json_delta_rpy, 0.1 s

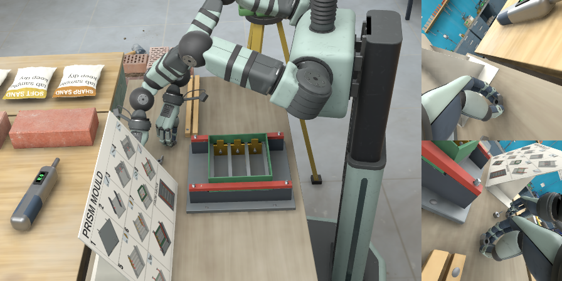R 478 111 13, 1 -1 -100, 25 97 0, 13, tips 13 26 105, 20 53 106, 5 51 106, -8 34 56. L 546 252 15, 0 1 -100, 1 -100 -1, 14, tips 13 -25 105, 20 -52 106, 5 -52 106, -8 -33 56. Base. Camera 23 1360 1065, 20 -75 -63, -98 -22 -5

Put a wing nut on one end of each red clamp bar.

{"right": {"grip": 0.00, "thumb": {"thumb_x": -0.1, "thumb_y": -1.5, "thumb_z": -0.3}, "index": {"index_x": 0.1, "index_y": 0.9, "index_z": -0.3}, "middle": {"middle_x": 0.0, "middle_y": -1.6, "middle_z": -0.4}}, "left": {"grip": 0.00}}
